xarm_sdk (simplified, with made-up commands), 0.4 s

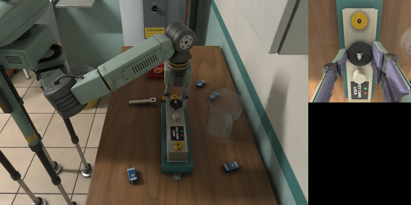R 735 -122 137, 0 0 -100, 100 8 0, 41. Base. Camera 730 -742 702, -9 73 -68, 99 10 -2
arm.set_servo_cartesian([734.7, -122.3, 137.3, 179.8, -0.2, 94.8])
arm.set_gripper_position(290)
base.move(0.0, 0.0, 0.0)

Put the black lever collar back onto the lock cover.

arm.set_servo_cartesian([734.7, -122.5, 126.8, 179.8, -0.2, 94.8])
arm.set_gripper_position(223)
